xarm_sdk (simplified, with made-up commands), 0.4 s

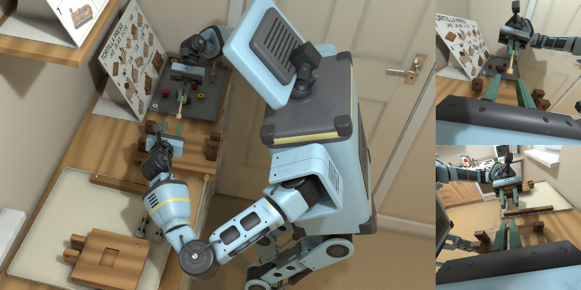R 461 -108 214, -4 92 -39, 100 6 3, 6. L 465 6 190, 0 -99 -15, -100 0 0, 34. Base. Camera 220 1237 1380, 5 -71 -71, -98 -18 10
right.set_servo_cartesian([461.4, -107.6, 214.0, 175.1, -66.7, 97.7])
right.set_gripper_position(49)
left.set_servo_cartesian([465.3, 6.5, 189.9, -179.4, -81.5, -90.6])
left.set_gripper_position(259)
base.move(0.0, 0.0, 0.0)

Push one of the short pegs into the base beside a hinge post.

right.set_servo_cartesian([464.6, -90.3, 222.5, 179.0, -71.5, 91.5])
right.set_gripper_position(0)
left.set_servo_cartesian([465.5, 6.7, 190.1, -178.9, -81.8, -91.1])
base.move(0.0, 0.1, 0.0)
